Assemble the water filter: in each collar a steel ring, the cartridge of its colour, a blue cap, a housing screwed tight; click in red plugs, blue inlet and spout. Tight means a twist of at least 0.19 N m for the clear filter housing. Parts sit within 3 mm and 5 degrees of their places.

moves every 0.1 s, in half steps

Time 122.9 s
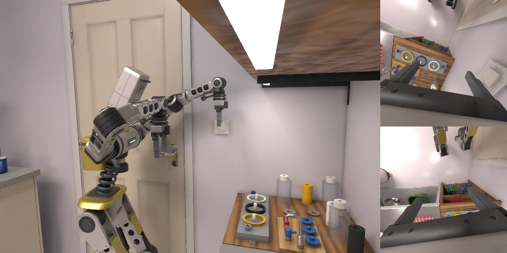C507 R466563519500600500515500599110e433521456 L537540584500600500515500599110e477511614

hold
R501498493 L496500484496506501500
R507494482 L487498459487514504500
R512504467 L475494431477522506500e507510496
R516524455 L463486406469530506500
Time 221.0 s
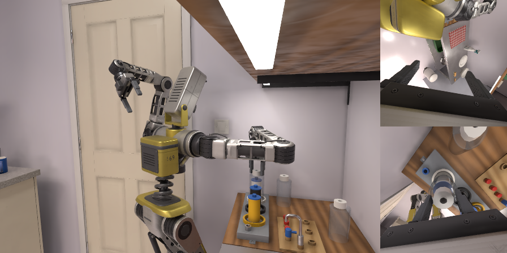C507 R583603567500600500573499432054e590557495 L438508531545576454551435443110e462484606

R500500500500380500500
R500500500500380500500
R500500500500378500500
R500500500500378500500e501496499
R500500500500380500500
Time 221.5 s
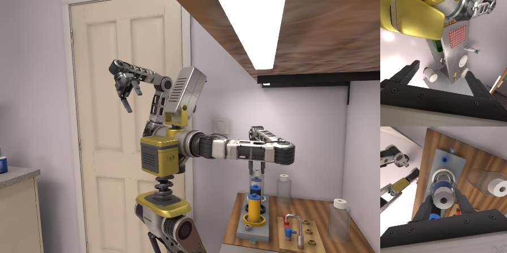C507 R583603567500600500594500535054e590557495 L438508531545576454551435443110e462484606

R500500500500380500500
R500500500500378500500
R500500500499378499500
R500500500499380499500
R500500500500388500500e500496500
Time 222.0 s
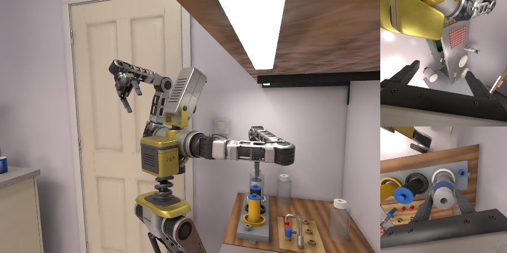C507 R583603567501600500511500599054e590558495 L438508531545576454551435443110e462484606

R500500500500406500500
R500500500500438500481
R500500500499484501500
R500500500500532500500
R500500500500578500500
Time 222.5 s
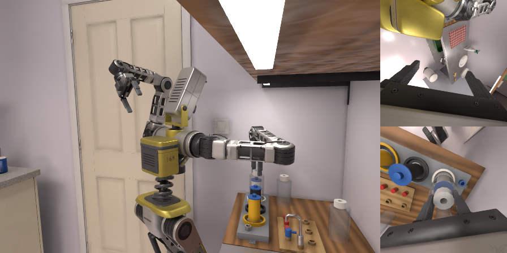C507 R583603567500600500475500597043e589558495 L438508531545576454551435443110e462484606

R500500500500606500500
R500500500500616500500
R500500500500618500500e501494499
R501500499500618500500
R501500499501618501500
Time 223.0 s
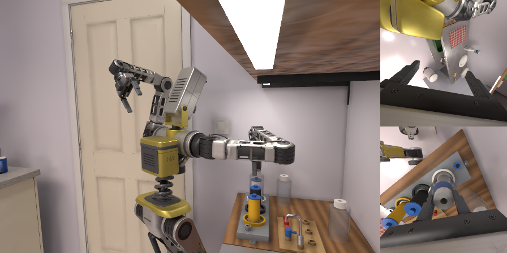C507 R583603567500600500562500579043e590557495 L438508531545576454551435443110e462484606

R501500499501618501500
R500500500501618501500
R500500500501618501500
R499500499503618500500e499494496
R499500499501618499500
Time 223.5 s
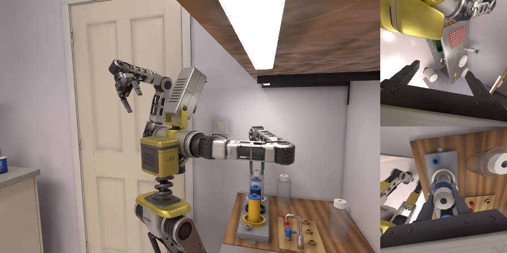C507 R583603567500600500596500472043e590557496 L438508531545576454551435443110e462484606

R499500499501618499500
R499500499501618499500
R499500499501618499500
R499500499501618499500e500496497
R499500499501618499500
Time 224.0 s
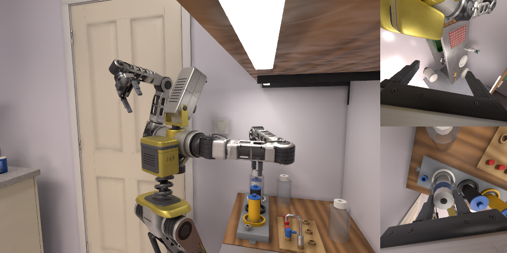C507 R583603567500600500520500402043e590557495 L438508531545576454551435443110e462484606

R499500499501616499500
R499500499501616499500
R500500500501618499500e500496497
R500500500501610499500
R500500500501592499500
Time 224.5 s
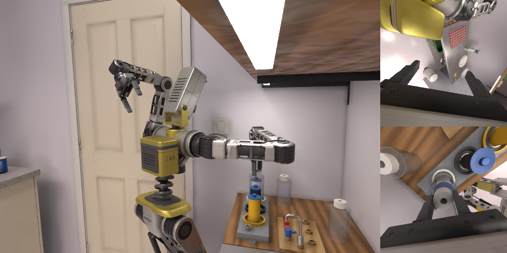C507 R583603567499600500424499435043e590557495 L438508531545576454551435443110e462484606

R500500500501566499500
R500500500501534499500
hold
hold
R500500500501500499511
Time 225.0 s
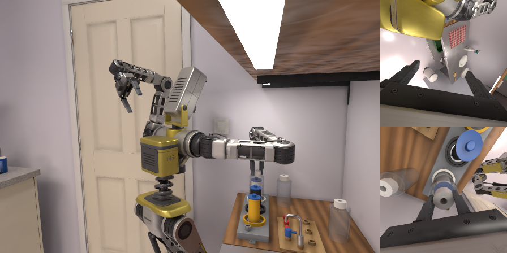C507 R583603567499600500408499460043e589557495 L438508531545576454551435443110e462484606

hold
hold
hold
R500500500500496500500
R500500500500458500500
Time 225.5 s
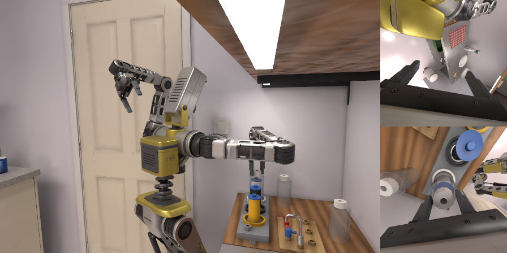C507 R583603566500600500409500459054e589557495 L438508531545576454551435443110e462484606

R500500500499412499500
R500500500499388499500e501498501
R499500501500384500500
R500500500500384500500
R500500500500386500500
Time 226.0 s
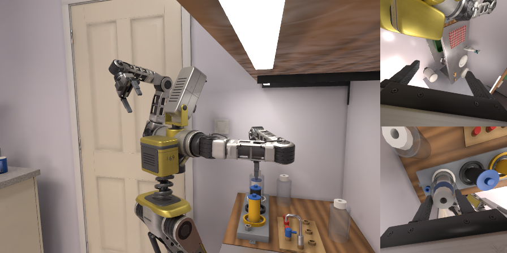C507 R583603567500600500479500402054e589557495 L438508531545576454551435443110e462484606

R500500500500386500500
R500500500500384500500e503496500
R500500500499384499500
R500498500500386500500
R500500500500386500500
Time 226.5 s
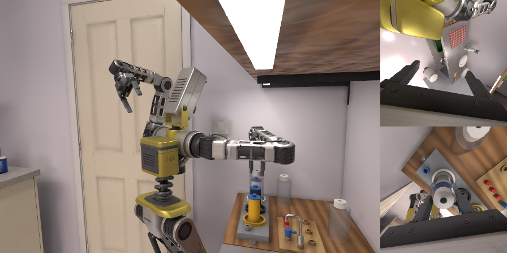C507 R583603567500600500575500434054e590557495 L438508531545576454551435443110e462484606

R500500500500384500500
R500500500500384500500
R500500500500386500500e500498500
R500500500500386500500
R500500500500384500500
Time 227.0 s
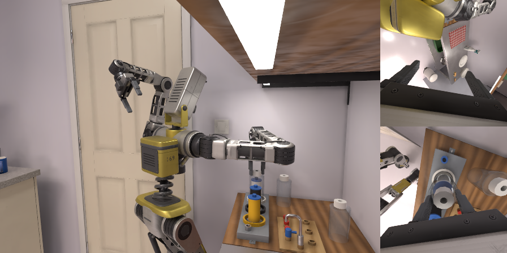C507 R583603567500600500595500532054e589558495 L438508531545576454551435443110e462484606

R500500500500384500500
R500500500500386500500e501494501
R500500500499386499500
R500500500500384500500
R500500500500384500500
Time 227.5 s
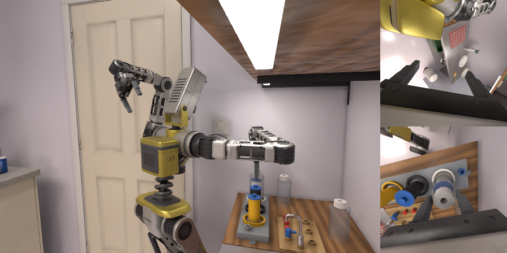C507 R583603567500600500518500598054e590558495 L438508531545576454551435443110e462484606

R500500500500386500500
R500500500499386499500
R500500500499386499500
R500500500500400500500
R500500500500420500481e500494497
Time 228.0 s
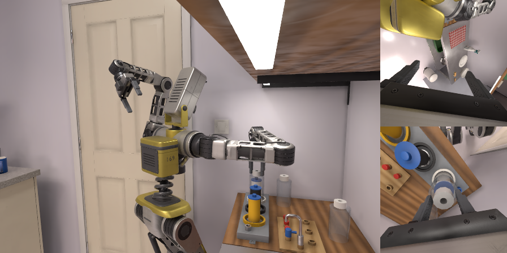C507 R583603567500600500432500573054e590559495 L438508531545576454551435443110e462484606

R500500500500462500500
R500500500500508500500
R500500500500556500500
R500500500500596500500
R500500500500616500500
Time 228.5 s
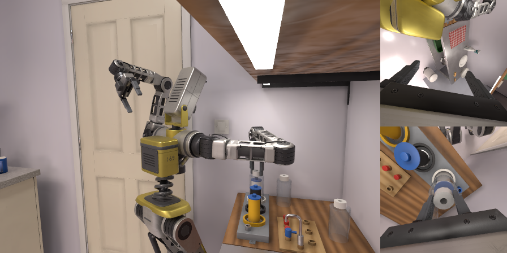C507 R583603567500600500441500581043e590558495 L438508531545576454551435443110e462484606

R500500500501620501500
R500500500501620501500
R500500500501620501500e500494497
R500500500503620500500
R501500499503622500500
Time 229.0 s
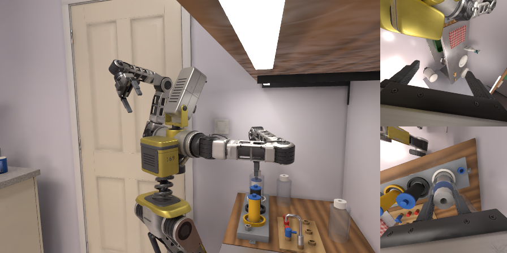C507 R583603567500600499546500589043e590558496 L438508531545576454551435443110e462484606

R501500499503622500500
R501500499503620500500
R501500499501620499500
R501500499501620499500e500494497
R500500497501620499500
